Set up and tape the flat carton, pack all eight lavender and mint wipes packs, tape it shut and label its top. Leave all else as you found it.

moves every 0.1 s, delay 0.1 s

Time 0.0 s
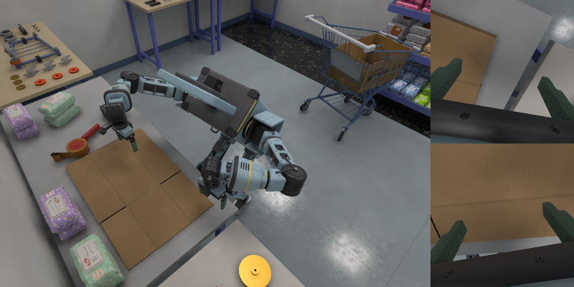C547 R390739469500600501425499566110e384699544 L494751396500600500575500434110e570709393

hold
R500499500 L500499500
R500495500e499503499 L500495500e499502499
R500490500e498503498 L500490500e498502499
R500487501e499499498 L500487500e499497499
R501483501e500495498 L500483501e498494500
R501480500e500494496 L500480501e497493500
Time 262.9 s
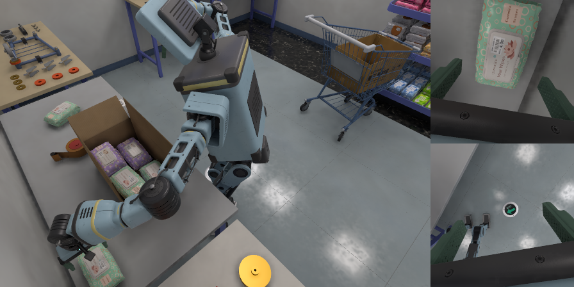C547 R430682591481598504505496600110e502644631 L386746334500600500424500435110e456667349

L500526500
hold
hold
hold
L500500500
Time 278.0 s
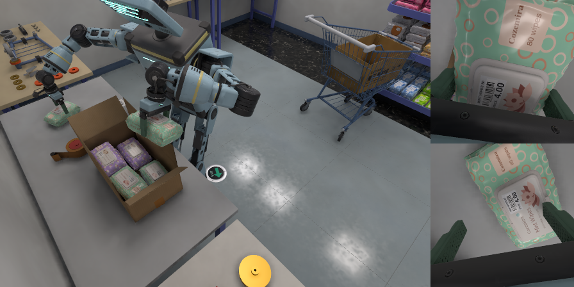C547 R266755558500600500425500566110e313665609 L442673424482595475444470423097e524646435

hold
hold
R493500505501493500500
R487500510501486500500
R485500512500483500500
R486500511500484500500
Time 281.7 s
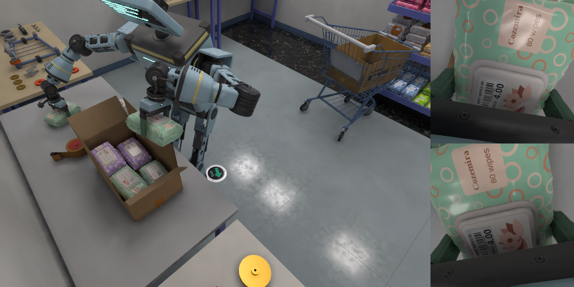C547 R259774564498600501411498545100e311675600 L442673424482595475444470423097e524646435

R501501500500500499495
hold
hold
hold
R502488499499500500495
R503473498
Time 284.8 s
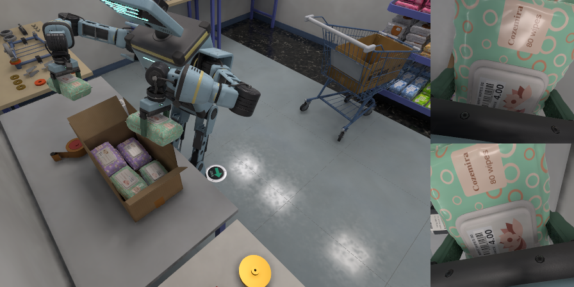C547 R327683507489598486443482420095e312642588 L442672424482595475444470423097e523647435

R500474502e501512493 L501472502499500501500e489503500
R501475501e505506493 L501474501e490498505
R501487500e507508492 L500487500e490501506
R499497498501500499500e506515490 L498498498501500499500e489509504
R498505498502500499500e503518490 L498505497502500498500e490513500
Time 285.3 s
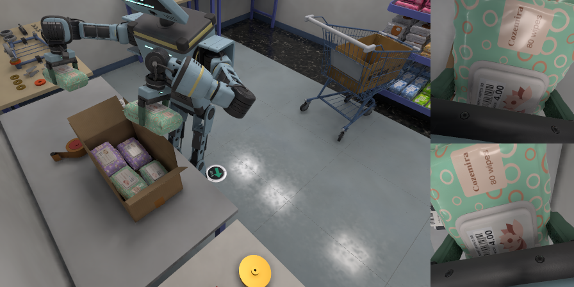C547 R327671507489598484443481420095e314648584 L442660424481595474445468423097e518649437

L499506498
hold
hold
hold
hold
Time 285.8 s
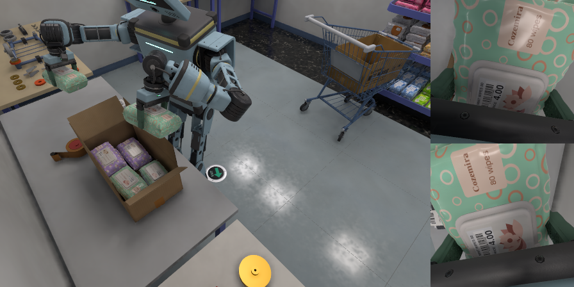C547 R327673507489598485443482420095e314651583 L442662424482595476444470423097e516651436

B501503498
B501509494
B501514490
B502519487
L502498500 B503524484
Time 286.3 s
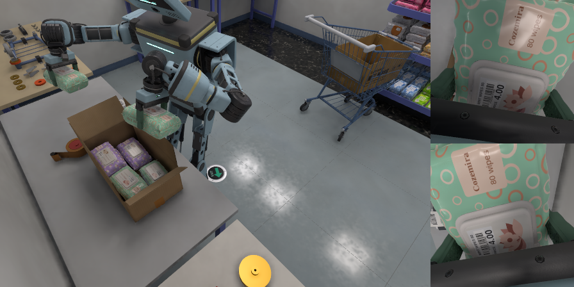C547 R329673507489598486441482421095e319651583 L442662421482595476443470424097e517651431

B503528480
B503531478
B504533476
B504535475
B504535475
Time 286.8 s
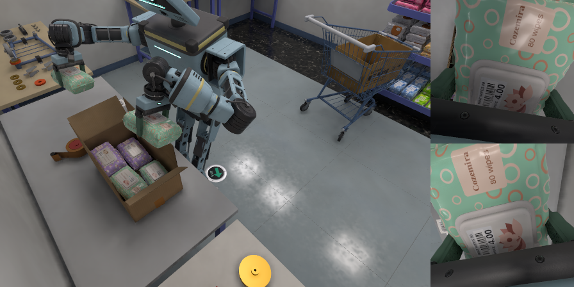C547 R338673505488598487435482426095e334651582 L443662411480595478437470429097e519651414

B504536475
B504535475
B504533476
B504531478
R500499501 B504528480
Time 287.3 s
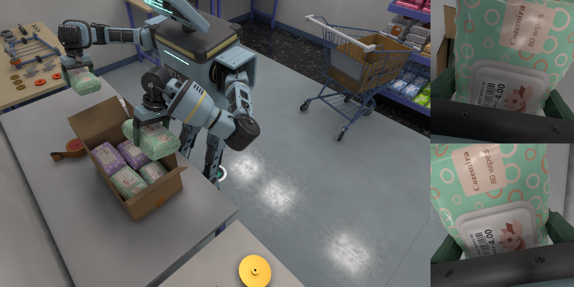C547 R348673502487598488428482433095e351651579 L443662398478595480430470436097e519651395

B503524483
B502519486
B501514489
B501509493
B500505497
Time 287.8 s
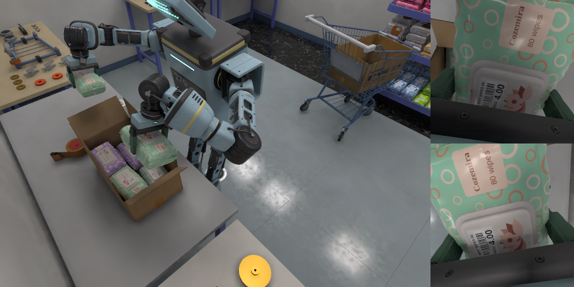C547 R353673501486598489424482437095e359651577 L443662392477595481427470439097e518651385

hold
hold
hold
hold
hold
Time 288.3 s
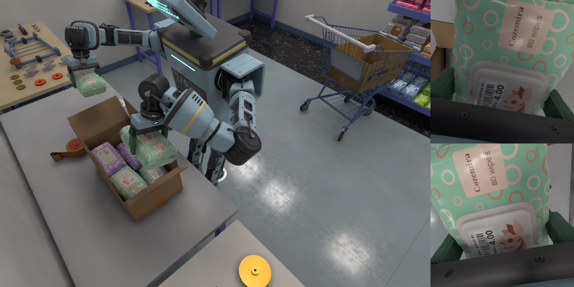C547 R353673501486598489424482437095e360651577 L443662392477595481426470439097e518651385

hold
hold
hold
hold
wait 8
Le503494500
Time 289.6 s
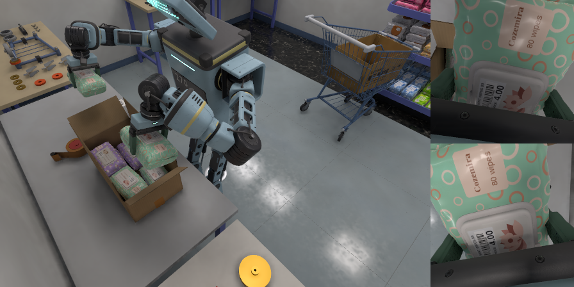C547 R353673501486598489424482437095e360651577 L443662392477595481426470439097e518651385

Le508487500
Le510483501
Le510482501
Le510482502
Le509483502
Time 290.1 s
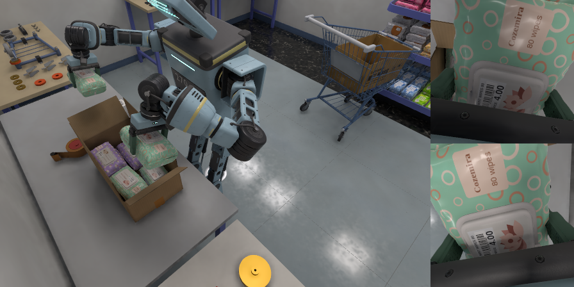C547 R353673501486598489424482437095e360651577 L443663392477595481426470439097e523643385

Le509481503
Le507484503
hold
hold
hold
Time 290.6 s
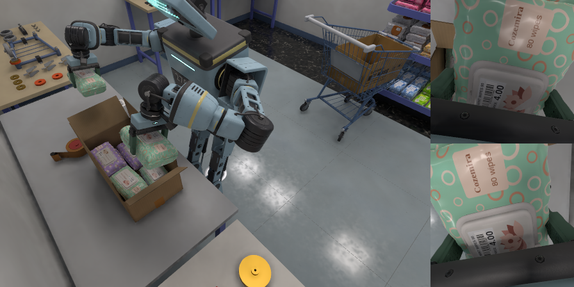C547 R353673501486598489424482437095e360651577 L443662392477595481426470439097e526637386

hold
Re500493503
Re501485506
Re502482507
R501497500e503481507
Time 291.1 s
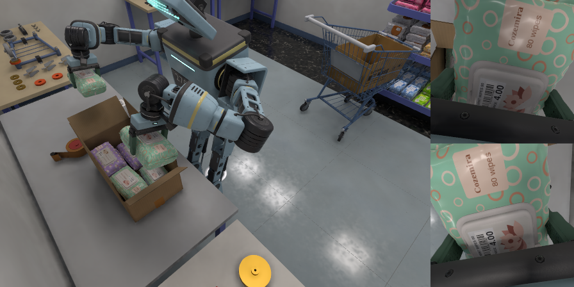C547 R353673501486598489424482437095e360646579 L443662392477595481426470439097e526637386

Re503482506
R500498500e503484506
Re504483505
Re504484505
hold
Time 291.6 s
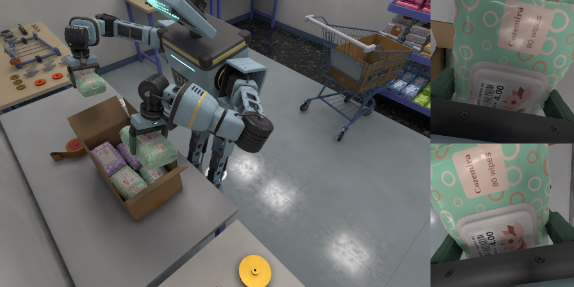C547 R353673501486598489424482437095e362637582 L443662391477595481427470439097e526637386

hold
hold
hold
hold
hold
R512510485502500498500 L487517516503500496500e483500500
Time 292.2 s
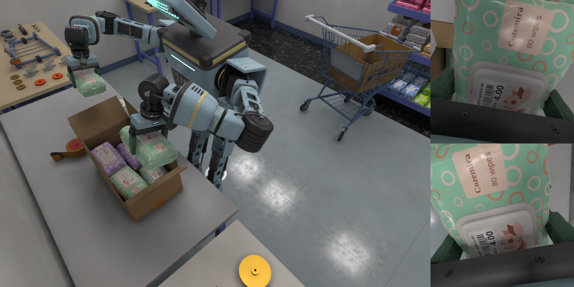C547 R353673501486598489424482437095e362637582 L443662392477595481426470439097e526637386

R523522469504499496500 L474535531506499492500e463503500
R526529461505499495500 L467543536508499491500e454508501
R526528462504499494500 L468542536508499491500e453511504
R528525464504499495500 L470540537508499492500e454512507
R529527466504500495500 L472540538507500492500
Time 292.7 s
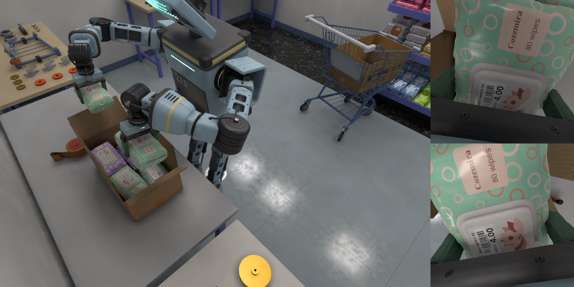C547 R366687482495600497424494435095e360639560 L427684410493600494424491435097e502642388

R528534472504500495500e503512463 L478543535506500493500
R527538478503500495500e503515470 L483545533506500494500
R527543487503500496500e503520478 L491547530505500495500
R528548494503499496500e502524483 L498549528504500496500
R524546502e501523492 L505546524
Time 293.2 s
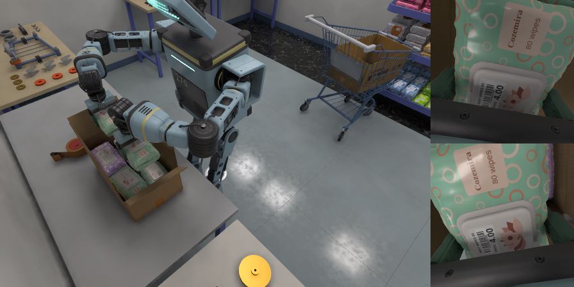C547 R380708472503600504424505435095e362649544 L419708426504600503424505435097e486654393

R520546508501500499500e500523499 L511546519501500499500
R516544510e500522502 L513543514
R512543510e501521502 L512541511
R507540507e502521501 L508540507
R504537504e503519499 L504537503
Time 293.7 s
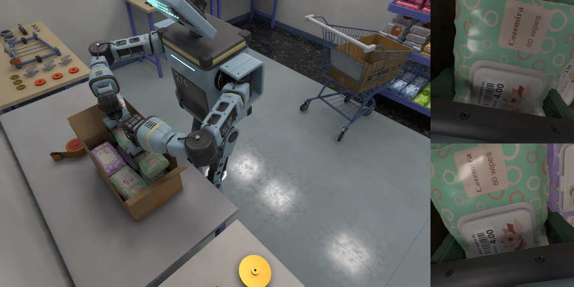C547 R389733476505600505424507435095e362662544 L424733435506600504424507435097e487667394

R502536503e503518497 L502535502
R502533502e503517497 L502533502
R501526501e503514498 L501526501
R501519500499500500515e503510498 L501519501500500501513
R501511501 L501510501
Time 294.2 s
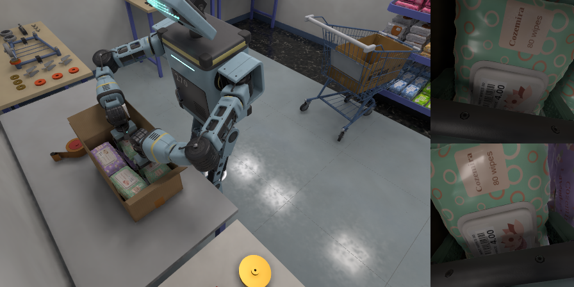C547 R390751476505600505424507435097e364670543 L425750436506600504424507435097e486675396

hold
hold
hold
L500500500
hold
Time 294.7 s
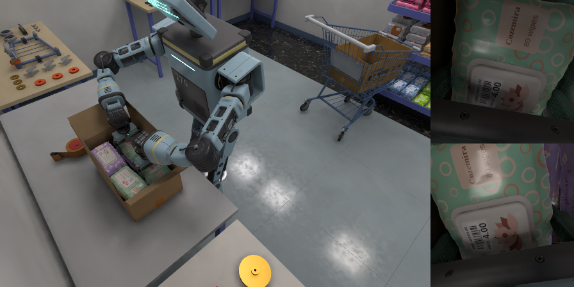C547 R391753477506600504424507435110e364671543 L426752436505600504424507435110e487675397

hold
hold
hold
hold
R500499500
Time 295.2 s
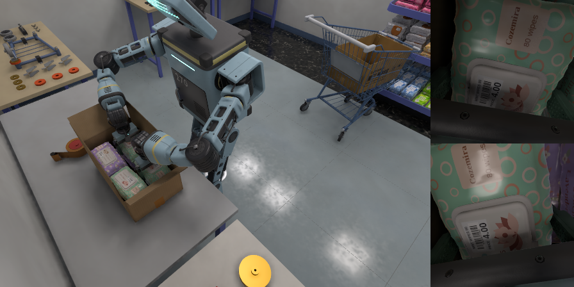C547 R391752477505600504424507435110e364671543 L426752436505600504424507435110e487676397

hold
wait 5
R499485500 L499485499
R499470499 L499470499
R498464498 L499463499
R498464498 L499465498
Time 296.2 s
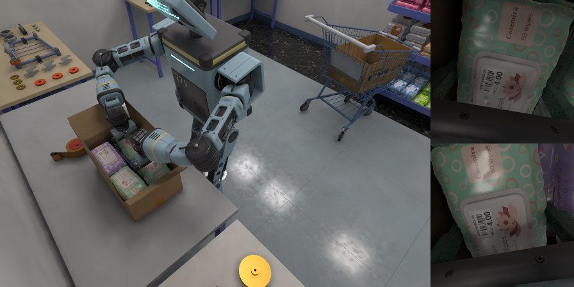C547 R390744476505600504424507435110e363666544 L425744436505600504424507435110e487671395

R493458494 L493459493
R489452490e498473497 L487452489e495473498
R488452489500500501500e499472496 L480452484499500500500e491472500
R491455490499500502500e500476497 L474456480498500502500e488476503
R498465494497500503500e500482500 L467466475497500503500e486481506
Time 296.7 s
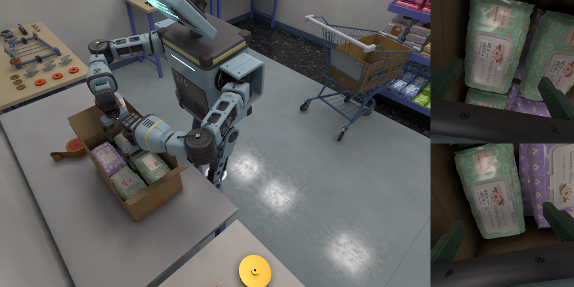C547 R386720472504600504424506435110e362653543 L418720430504600503424506435110e484658394

R505474500496500504500e500485504 L462474471497500504500
R517486512e498491508 L463486471
R528495522e497496511 L464495471499500501500
R533500528e497498511 L465500471
R532499528 L467499472
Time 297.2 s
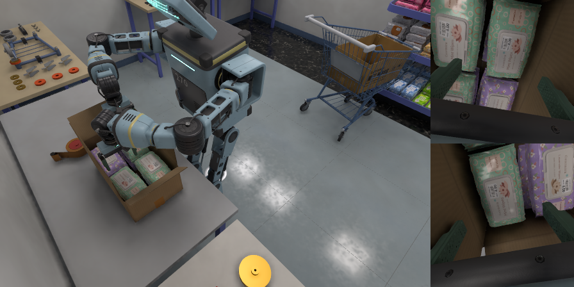C547 R394710478500600500424500435109e361648548 L399710414501600501424501435109e472654402

R521499519 L479499481
R507495510502499499500 L494493489
R489479503 L514478496
R473462500502499498500 L530461499
R465456503500499497500 L540455498499499503500e541477474
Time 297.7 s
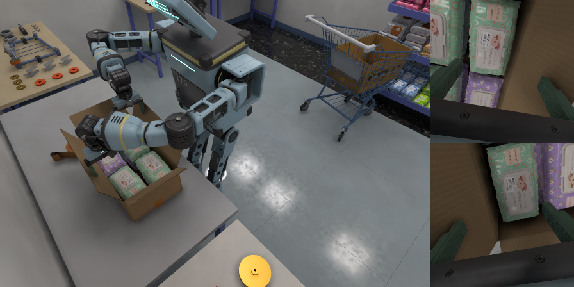C547 R396704483499600499424498435110e360644553 L397704409501600501424502436109e475650400

R465461511497499496500 L545463498502499504500e547483474
R469474527493499493500 L551475491508499507500e561496471
R472485542489500490500 L558486483512500510500e575508471
R475491550487500488500 L563492480514500511500e584514478
R477493553486500487500 L564494481515500512500e587514488
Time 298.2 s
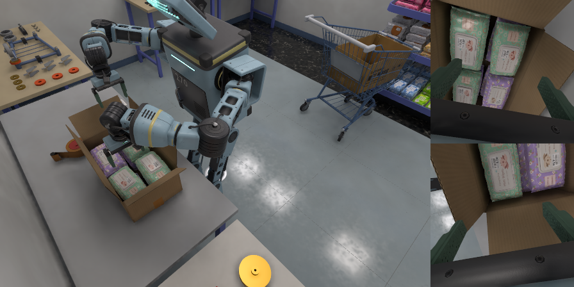C547 R379689497512598486424500435110e362645585 L423689404488598513424500435110e510649386

R479497551485501486500 L564498486517499513500
R481503548485502485500 L566503493518498513500
R484505543485503485500 L566504500518497513500
R486507540485503484500 L567507506519497512500
R487508539485503483500 L567508509519497512500
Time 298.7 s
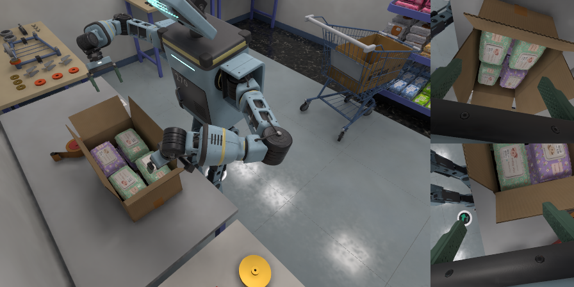C547 R369689523536583458422502437110e379652619 L458689399464583542426502433110e557654392

R488507536486504485500 L562507508518496512500
R492504522491502491500 L538504505511498507500
R497502507 L513502502504500502500
hold
hold
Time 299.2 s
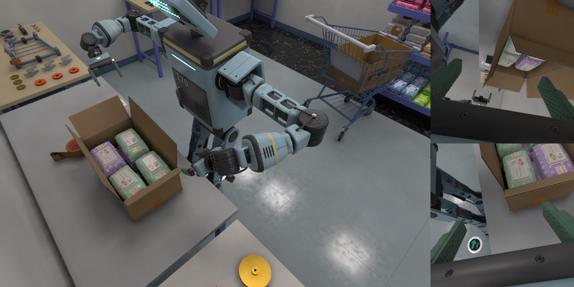C547 R365691535548567443421506439110e386652627 L480691402452567556428506431110e576651403

L500500500500500500500
hold
R501500501
R501500500
R501500500
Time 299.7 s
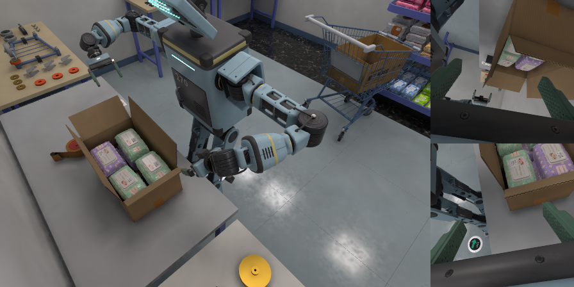C547 R365691535548567444421506439110e386652627 L479692402452567556428506431110e576651403

hold
hold
hold
R505520497496502495495 L498519501505500503495
R511539493493503491500 L497538502511499505500
R513545490492503489495 L496544504513499506495
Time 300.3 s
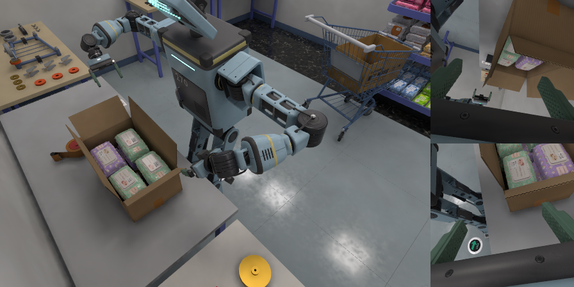C547 R367697534551562440420508441105e387653627 L479697402450563560428508431105e574652402

R515539487491503490500 L493538507511499507500
R521525479492502491495 L484525518510499507495
R527509470492501492500 L475509529509500506500
R530498464493501494496 L470498536507500505496
R531495462495500496500 L469494537505500504500
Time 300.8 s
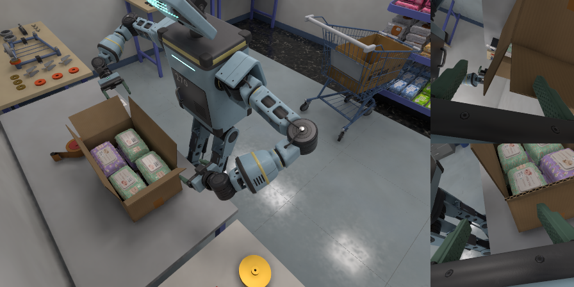C547 R381711520558541430420513442091e381657622 L468710414443542570427513433091e567658398

R531498461497500496495e484506481 L468497537504499502495e482508490
R528505461500501496500 L468505535504499500500
R522515466502502495495 L470515529504498498495
R517524472503503494500 L476524522506497496500
R511529480504504492495e490520479 L483529513508497494495
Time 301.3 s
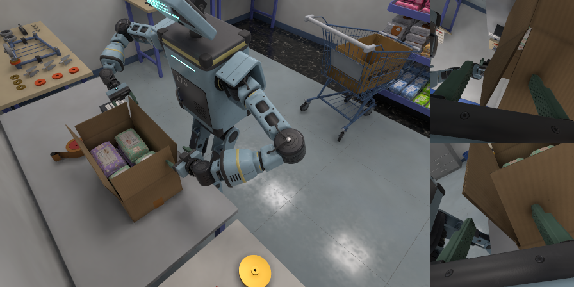C547 R393714503559536428420519443081e372662610 L453714430441537572429518432081e556665392

R504531487507505489500e495524484 L488531506510496491500
R497523491512507484495e499520490 L490522499513492485495e489516499
R491511492517510480500e500514495 L491511494516489479500e496513501
R489500492520512477500e501508498 L491501491519488476500e497505500
R489496492523513475500e500505498 L492497491521488473500e496502499
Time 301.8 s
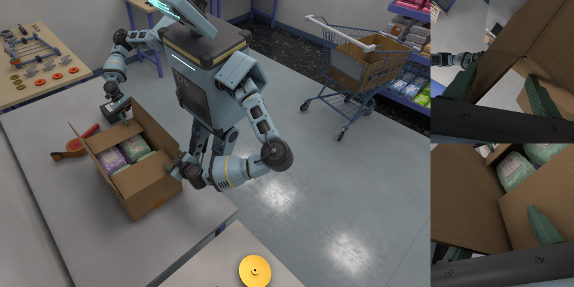C547 R395723496561533428424551459069e371672604 L447723433440533573446550433069e549672391

R488494492523513475500e500503497 L491495489521487473500e495500499
R488496492523514475500e498501496 L493498489521487472500e495501499
R487496492524514474500e497501495 L493499489521488472500e494501498
R485498492524514473500e497502493 L493501489521488472500e494503498
R483499491523514473500e497503493 L492500488521488473500e494504499
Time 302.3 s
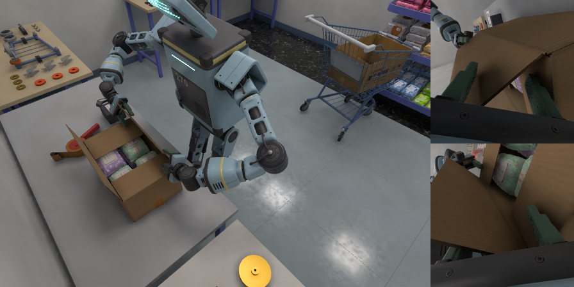C547 R391720492561534428453588502069e370674601 L441720429440533573494589454069e545674390

R482500491523515474500e497502492 L492501487521488473500e493502499
R481501492523514478500 L494502486517489474500e493497497
R481500495522512485500 L496501485510491476500
R481501502520508499500 L502501484497494480500
R480500509519504512504 L508501483485498484504
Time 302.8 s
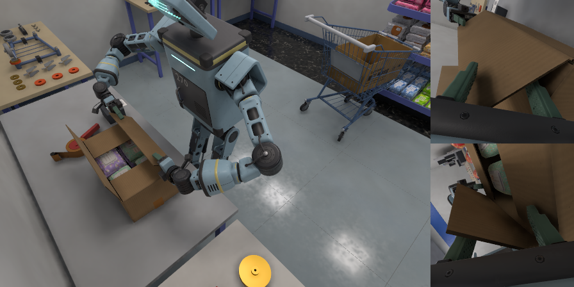C547 R385719488560539431491590543069e367671597 L437719424442539571541590484068e541671389

R480501512518501518500 L510502482479501485500
R480503512517500519505 L508502484478503487506
R480506511516498519500 L505503483479504489500
R479510509514497518511 L504508482481504490512
R478522503510496515500e494494484 L499520481485506493500
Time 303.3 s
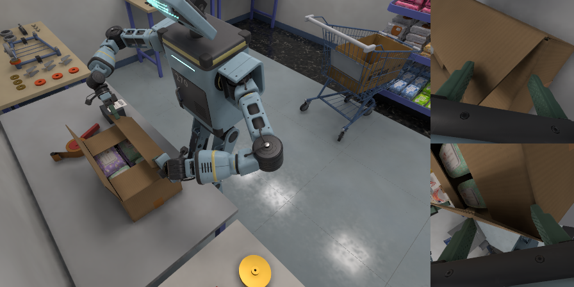C547 R377720493543574449464567565086e365661595 L441720415457574551558566452085e539662387

R477532499506495512505 L494530481489507497506
R480537498503494508500 L493535485493507500500
R486535498500495505500 L494533490496505502500e488509500
R491521500 L497520495498503502500
R496507501 L499506498
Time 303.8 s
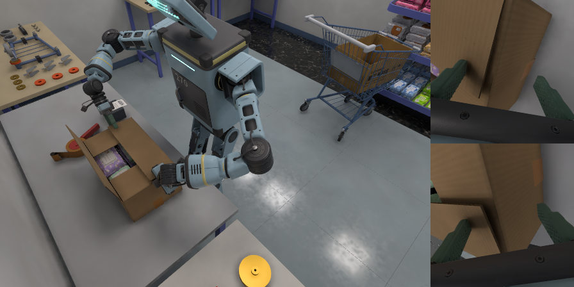C547 R369735492536582456448557563096e363665588 L439735407465583544553556437097e531665386

hold
R498503501502500501500
hold
hold
R498503501 L496475500497499498495
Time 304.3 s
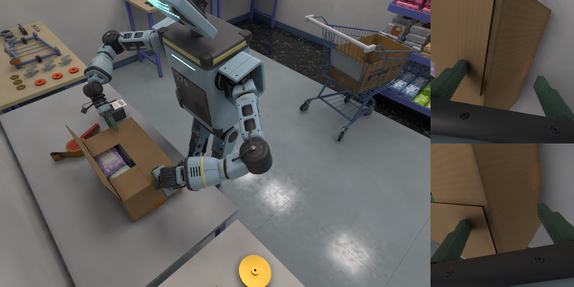C547 R369735492536582456447557563096e363665588 L439735407464582544552557436097e531666386

L492449500495499496500
L487438501493500496495
L483444503493500496500e483473497
L469452505491500500495
L455461506489499504500
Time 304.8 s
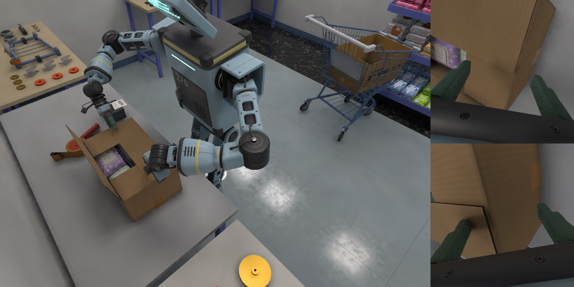C547 R369735492536582456447557563096e363665588 L432709408468588534556547431082e524653385

L447467507488499505495
L444469506487499506500
L444471504488499507495e453480509
L445474500489499506500e455481512
L448486487493500504495e458492514
